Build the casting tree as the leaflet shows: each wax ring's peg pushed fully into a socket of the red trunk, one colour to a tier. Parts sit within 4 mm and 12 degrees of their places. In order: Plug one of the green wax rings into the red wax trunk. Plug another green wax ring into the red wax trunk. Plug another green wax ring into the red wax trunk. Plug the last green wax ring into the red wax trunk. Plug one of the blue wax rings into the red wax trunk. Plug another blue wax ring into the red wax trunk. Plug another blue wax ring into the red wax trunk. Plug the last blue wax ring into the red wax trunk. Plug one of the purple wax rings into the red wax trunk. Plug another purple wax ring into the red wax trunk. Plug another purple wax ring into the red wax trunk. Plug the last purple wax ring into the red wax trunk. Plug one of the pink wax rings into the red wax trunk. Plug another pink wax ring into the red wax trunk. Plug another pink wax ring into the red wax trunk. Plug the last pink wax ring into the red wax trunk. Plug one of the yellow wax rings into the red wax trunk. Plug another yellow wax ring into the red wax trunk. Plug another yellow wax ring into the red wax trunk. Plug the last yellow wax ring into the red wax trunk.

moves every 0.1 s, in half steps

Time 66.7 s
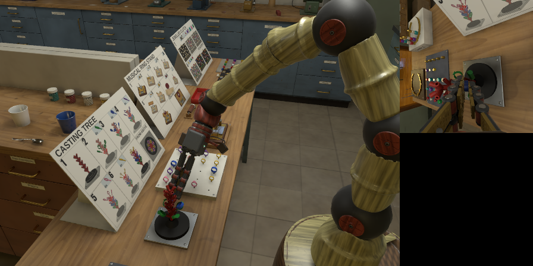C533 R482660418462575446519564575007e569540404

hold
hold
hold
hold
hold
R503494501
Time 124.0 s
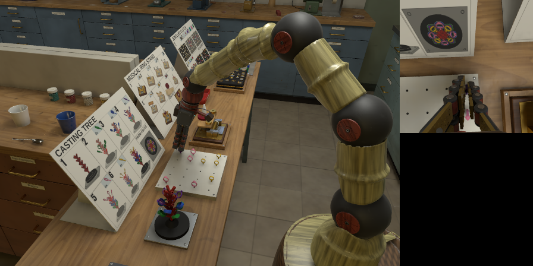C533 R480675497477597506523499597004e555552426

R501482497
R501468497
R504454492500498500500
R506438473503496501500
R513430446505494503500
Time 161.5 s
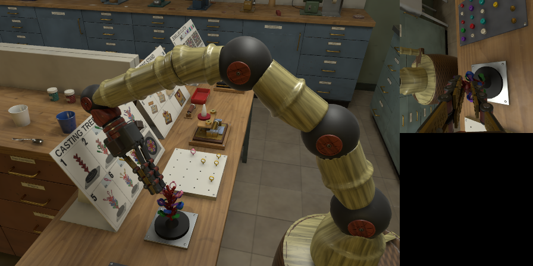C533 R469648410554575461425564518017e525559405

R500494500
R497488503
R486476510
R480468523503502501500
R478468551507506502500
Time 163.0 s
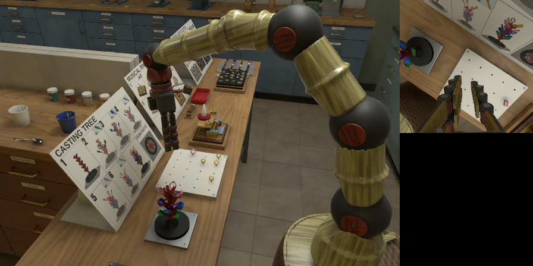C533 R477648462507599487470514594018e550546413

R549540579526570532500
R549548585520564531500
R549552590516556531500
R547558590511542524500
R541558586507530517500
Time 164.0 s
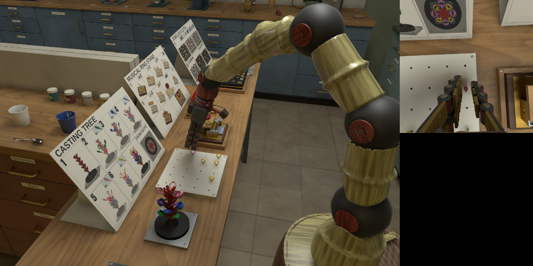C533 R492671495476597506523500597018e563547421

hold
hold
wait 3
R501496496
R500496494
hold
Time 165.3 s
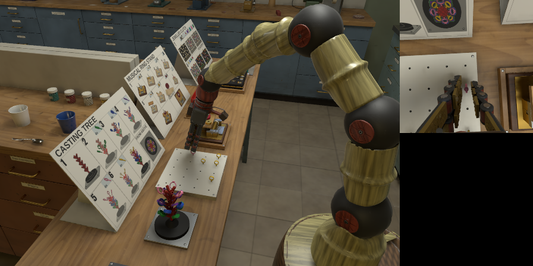C533 R492673494477597506524499597018e563548421

R501512497
R501510497
R501504497
hold
R501496497500500500482
hold
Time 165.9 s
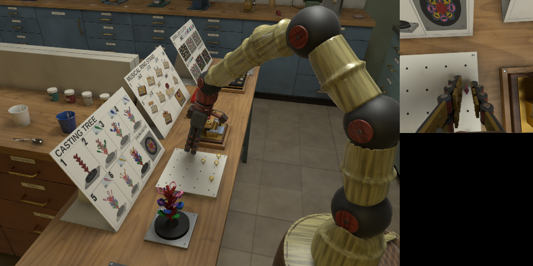C533 R492675494477597506524499597018e562549422

hold
hold
hold
hold
hold
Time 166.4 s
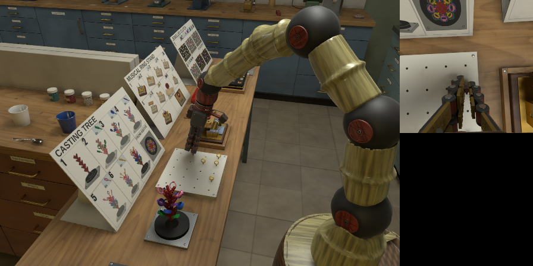C533 R492675494477597506524499597008e562549422

hold
hold
hold
R502492499
R501484497
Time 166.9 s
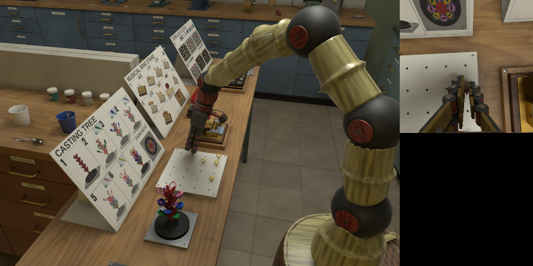C533 R492675494477597506524499597007e562549422

R501470496
R501456491
R499440471502500499500
R496430445504500499500
R489424418508500500500
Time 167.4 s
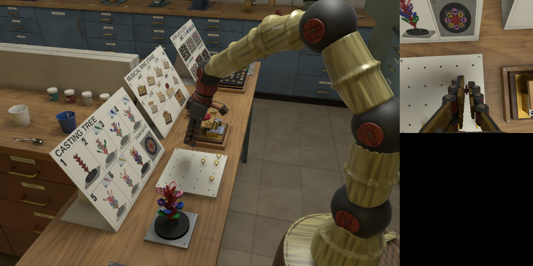C533 R491663489477597508524498597007e566543414

R486426402512500498500
R486432393515500495500
R487438389519500494500
R486444385523500493500
R484448381529498493500
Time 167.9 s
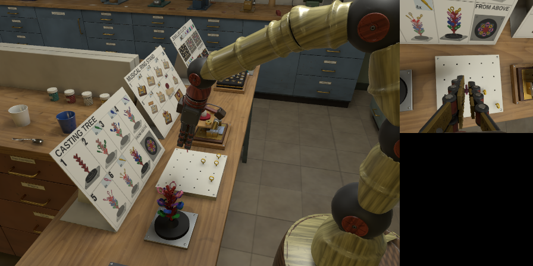C533 R487645459480594527524478595007e579535392

R484450381533498492500
R484454381533500492500
R482458382533500492500
R480462381531500492500
R480466381527500494500
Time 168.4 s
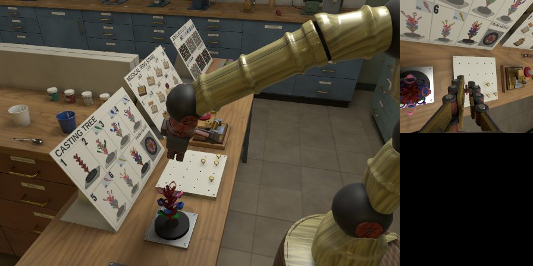C533 R482635427486583554521449584007e587534382

R480472381524500495500
R479486383519500494500
R480502387515502493500
R479526404509502495500
R483546426503500497500
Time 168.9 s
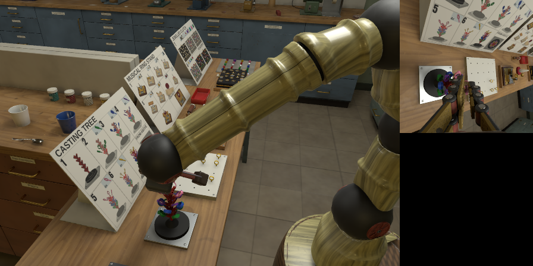C533 R476635399489574566520437575007e576536376

R491554457501500497500
R497548482500500500500
R502534499
R504516505
R504502505
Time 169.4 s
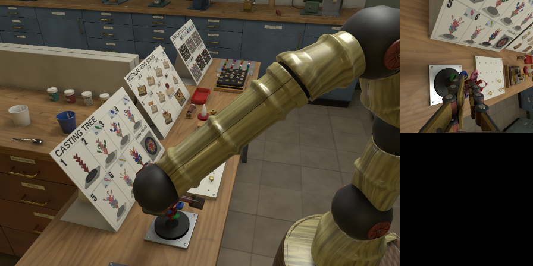C533 R475644395489574566520436574007e569539373

hold
hold
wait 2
R503498503
R504498505
R504498505
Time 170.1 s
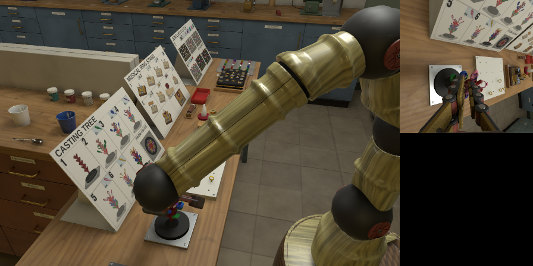C533 R475644396489574566519436575007e569539374

hold
hold
R501500504
R502500506
R502502506
R504502505
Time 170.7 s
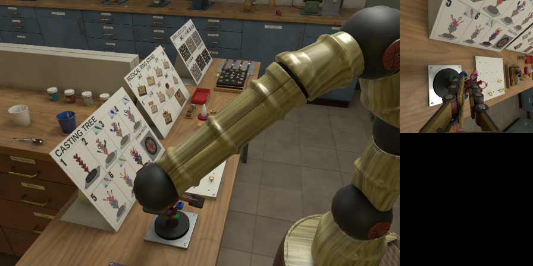C533 R475645397489574566519436575007e569539374

R504502507
R504502507
hold
hold
hold
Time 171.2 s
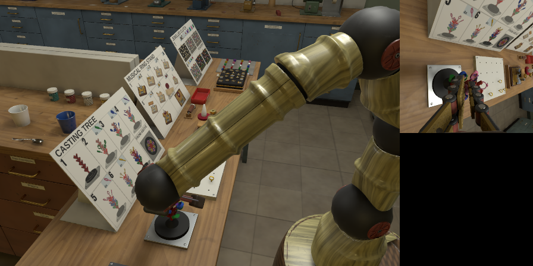C533 R475646397489574566519436575007e568539374

R504502505
R505506509
R505508511
R503506510
hold
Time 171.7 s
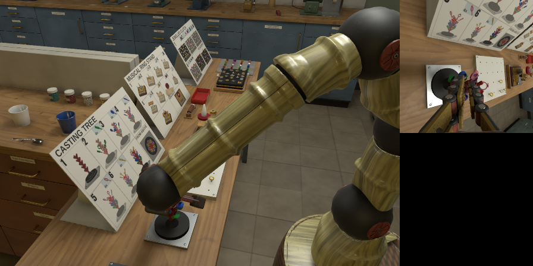C533 R476648399489574566520436575007e568539374

hold
R503500501500500500511
R503498501
hold
R503498501
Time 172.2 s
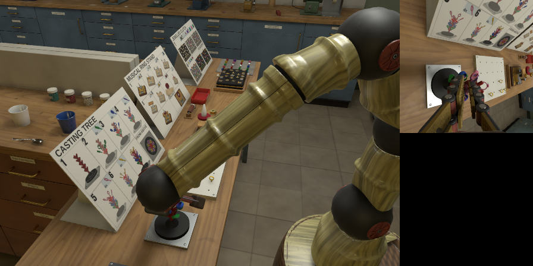C533 R476648399490574566519436574011e568539374

hold
hold
hold
hold
R501492497
R500486494
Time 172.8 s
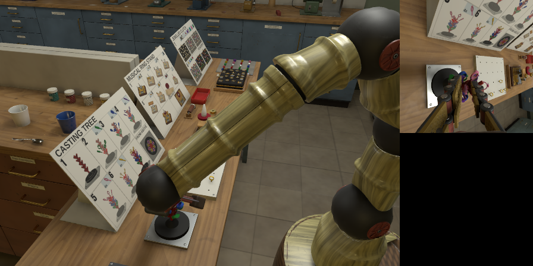C533 R475647398490574566520436575018e568539374

R503474489
R507462489498500501495
R521452506496500501500
R534450527494500502500
R548464554490500503500
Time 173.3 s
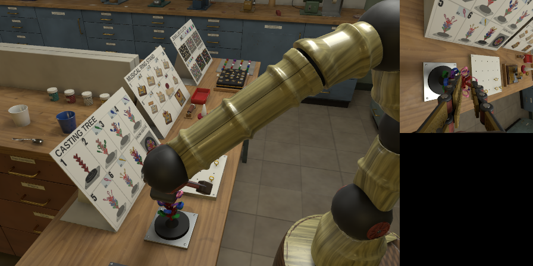C533 R480637400488576564520439577015e576536376

R555484575486500502500
R559510595476500505500
R557526602466500506500
R554534601463500507500
R549536592461500508500
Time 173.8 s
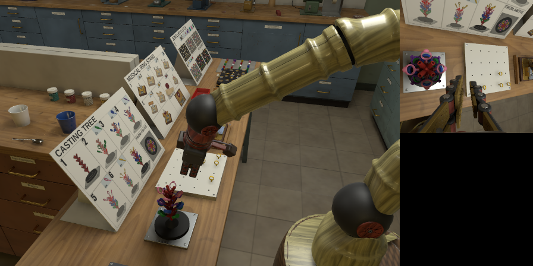C533 R493642422485588545522458588013e595534380

R542540583463500509500
R537542581465500509500
R537548579469500508500
R537554579471500507500
R539566578476500505500
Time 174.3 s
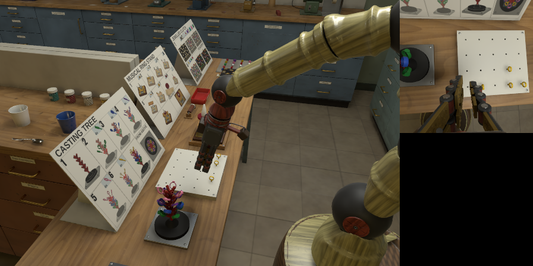C533 R503656445478597513523492597013e592534383

R538574574482500503500
R533574559490500501500
R523564541496500501500
R514544519
R506522505
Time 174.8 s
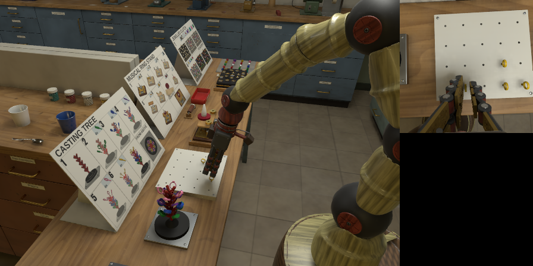C533 R509671457476597506523500597013e581537395

R501508497
hold
hold
hold
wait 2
R501496497
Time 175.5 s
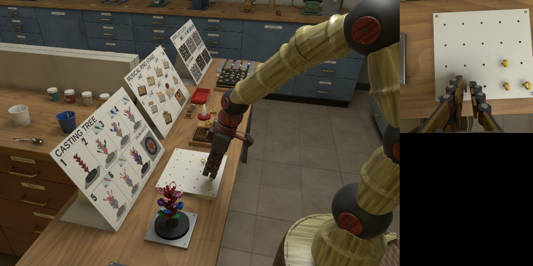C533 R509673457476597507523499597013e580538396

R501496496
hold
hold
hold
R502504499
R504512499
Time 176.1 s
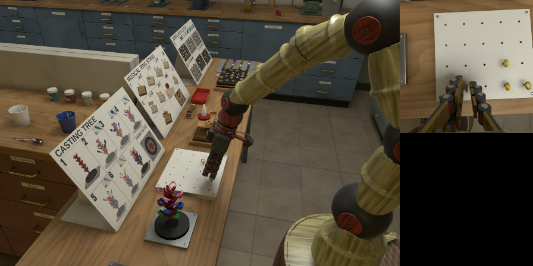C533 R509673456476597507523499597013e580538396

R504516499
R502516499
R502510499
R502506499
hold
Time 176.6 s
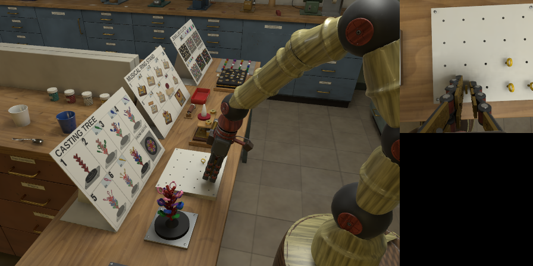C533 R509677456476597507523499597013e579539397

hold
R502496499500500500487
hold
hold
hold
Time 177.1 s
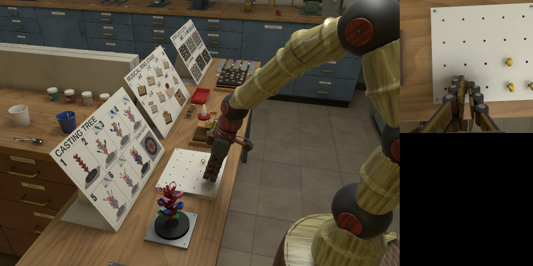C533 R509677456476597506523499597003e579539398

hold
hold
hold
hold
hold
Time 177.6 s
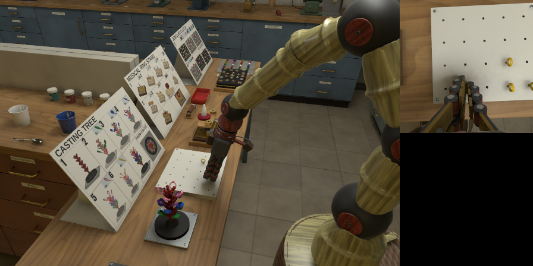C533 R509677456477597506523499597003e579539398

hold
R502492499
R501484497
R501470497501502502500
R500454494499504503500
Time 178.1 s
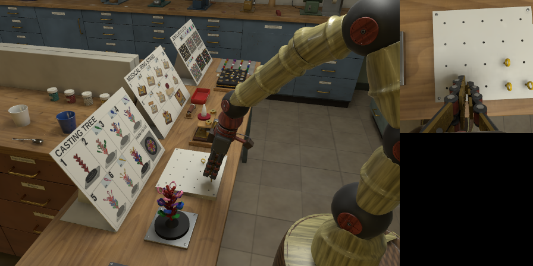C533 R509673456476597507524499597003e580538396

R496430480495508506500
R489412466492514509500
R484404448484530517500
R480406435474544525500
R478414429462554533500
